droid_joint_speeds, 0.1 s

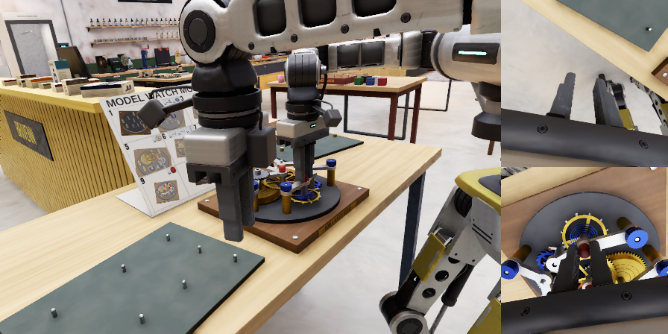R joints 88 23 -90 103 -92 89 128, 403 -40 96, 0 0 -100, 75 66 0, 15. L joints 111 41 -113 77 -72 85 9, 528 264 167, 0 0 -100, -40 -92 0, 24. Torso joints 424. Base. Camera 506 600 363, 1 -93 -36, -100 1 -7

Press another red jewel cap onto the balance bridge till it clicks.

[0.00, 0.00, 0.00, 0.00, 0.00, 0.00, 0.00, 1.00, 0.00, 0.00, 0.00, 0.01, 0.00, -0.01, 0.00, 0.78, 0.004, 0.000, 0.000, 0.00]
